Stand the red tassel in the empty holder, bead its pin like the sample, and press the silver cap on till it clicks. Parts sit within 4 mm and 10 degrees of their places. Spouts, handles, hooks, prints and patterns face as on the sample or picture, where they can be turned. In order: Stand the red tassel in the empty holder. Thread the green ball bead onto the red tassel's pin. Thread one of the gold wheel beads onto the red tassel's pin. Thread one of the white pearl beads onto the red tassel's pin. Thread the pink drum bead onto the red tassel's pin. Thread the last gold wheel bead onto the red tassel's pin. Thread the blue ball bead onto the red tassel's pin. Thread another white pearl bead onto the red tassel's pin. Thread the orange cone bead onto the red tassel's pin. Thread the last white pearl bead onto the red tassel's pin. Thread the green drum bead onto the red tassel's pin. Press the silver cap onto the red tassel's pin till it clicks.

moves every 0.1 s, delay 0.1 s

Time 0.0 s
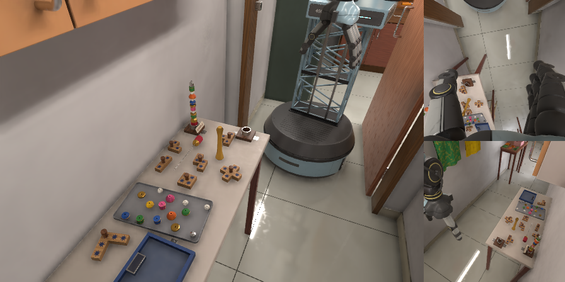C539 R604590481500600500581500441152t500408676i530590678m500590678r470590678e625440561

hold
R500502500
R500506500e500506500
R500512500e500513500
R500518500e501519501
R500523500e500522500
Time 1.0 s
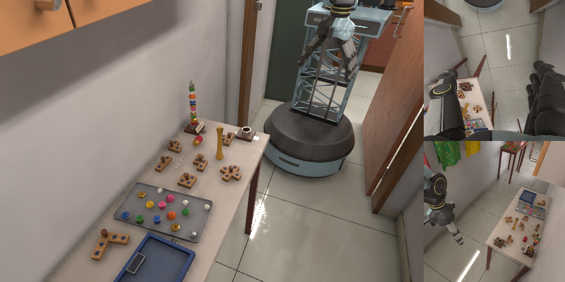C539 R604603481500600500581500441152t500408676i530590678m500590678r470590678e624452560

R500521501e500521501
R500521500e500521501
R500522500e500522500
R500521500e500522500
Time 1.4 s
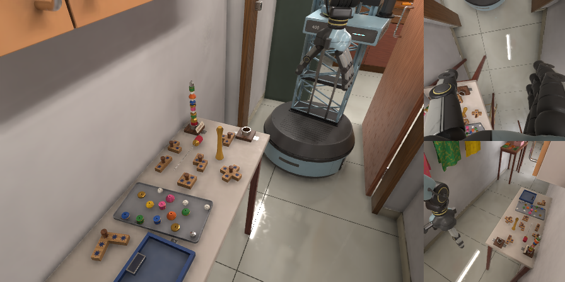C539 R604614481500600499581500441152t500408676i530590678m500590678r470590678e624463560

R500521500e500521501
R500521500e500522501
R500523500e500523500
R500522500e501523500
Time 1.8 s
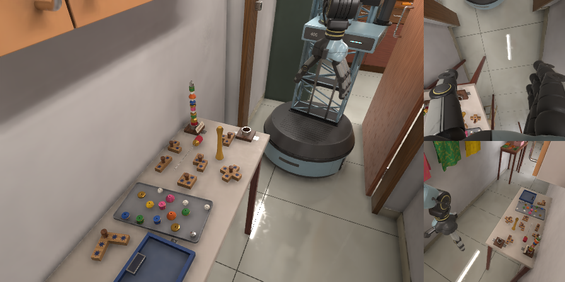C539 R604621481500600500581500441152t500408676i530590678m500590678r470590678e624470560

R500522500e501522500
R500521500e500522501
R500521500e500522501
R500517501e502520503
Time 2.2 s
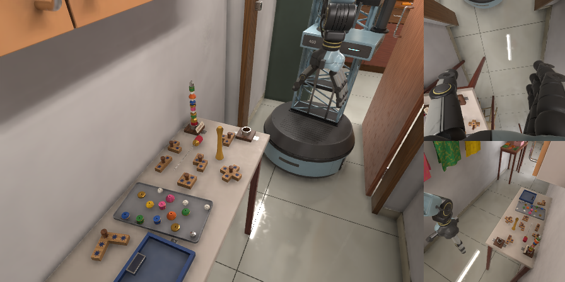C539 R604630481500600500581500441152t500408676i530590678m500590678r470590678e624479560

R500512500e502515503
Re501508502
hold
hold
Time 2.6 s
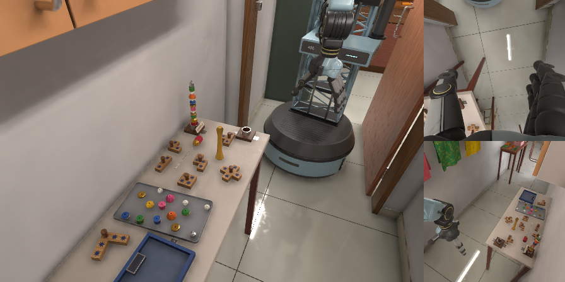C539 R604635481500600500581500441152t500408676i530590678m500590678r470590678e625485561

hold
hold
B501500502
B505500511
R500501500 B511500525
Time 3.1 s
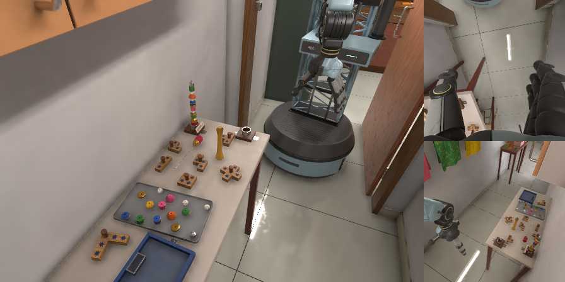C539 R604635481500600500581500441152t500408676i530590678m500590678r470590678e625485561

R501501499 B517501540
B522501552
R502500500 B527501561
B530502568
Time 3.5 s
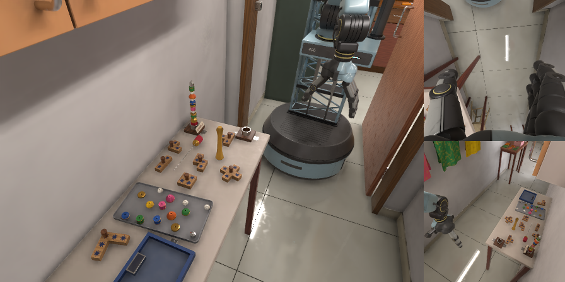C539 R618635468500600499587500451152t500408676i530590678m500590678r470590678e630485548

B533502574
R502500500 B533502576
B533502573
R500500500 B531502571
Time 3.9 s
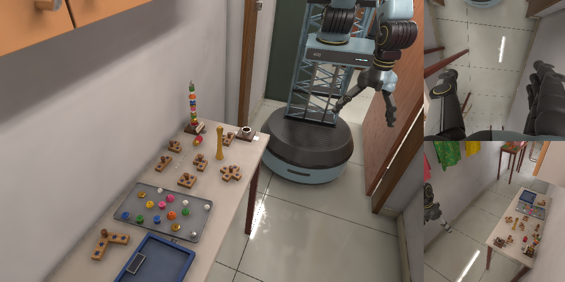C539 R645636450500600500595500470152t500408676i530590678m500590678r470590678e641485531

B528502563
B523501554
B518501541
R499500500 B513501528
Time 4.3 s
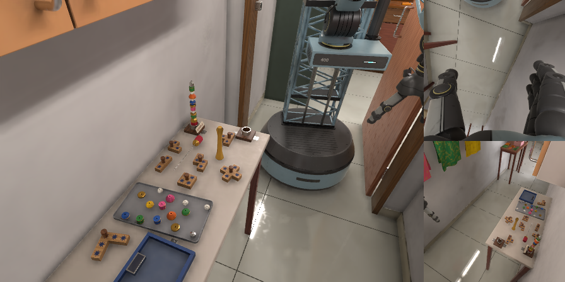C539 R670636439500600500599500486152t500408676i530590678m500590678r470590678e651485519

R498500500 B507500514
hold
hold
hold
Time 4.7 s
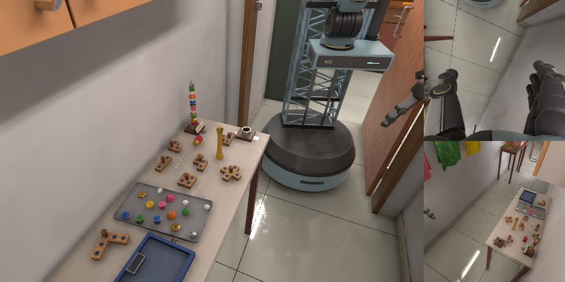C539 R675635437500600500600500490152t500408676i530590678m500590678r470590678e653485517

hold
B500500498
B500500490
B500500477
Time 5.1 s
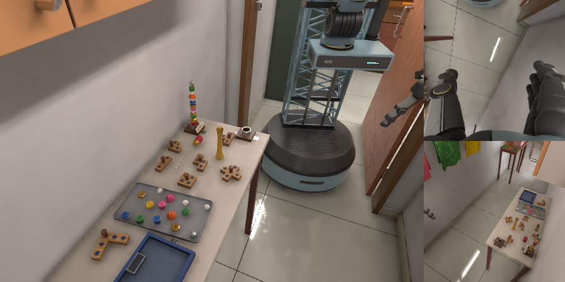C539 R675635437500600499599500490152t500408676i530590678m500590678r470590678e653485517

R498500500 B500500463
B500500450
B500500440
R499500500 B500500432
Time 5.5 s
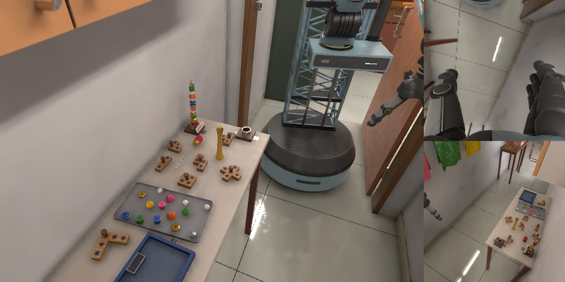C539 R657636436500600500598500479152t500408676i530590678m500590678r470590678e642485519

B500500427
R499500500 B500500424
B500500425
B500500428
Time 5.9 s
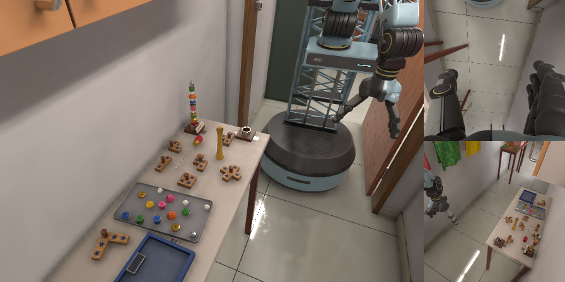C539 R628636439500600500592500462152t500408676i530590678m500590678r470590678e630485522

B500500435
B500500444
B500500455
R501499500 B500500468
